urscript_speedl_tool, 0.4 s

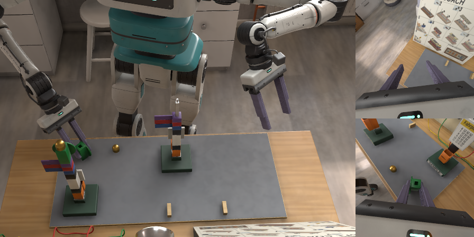R -300 1107 737, 43 81 -40, -69 0 -73, 29. L 296 897 719, 36 84 -41, -75 0 -66, 78. Base. Camera 1148, 1 78 62, 100 -1 0

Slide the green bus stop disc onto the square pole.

speedl(in_tool([0.018, -0.002, -0.020, 0.00, 0.00, 0.00]), a=5) # right
rq_move(214) # right
speedl(in_tool([0.000, 0.000, 0.000, 0.00, 0.00, 0.00]), a=5) # left
rq_move(99) # left
set_base([0.000, 0.000, 0.000])
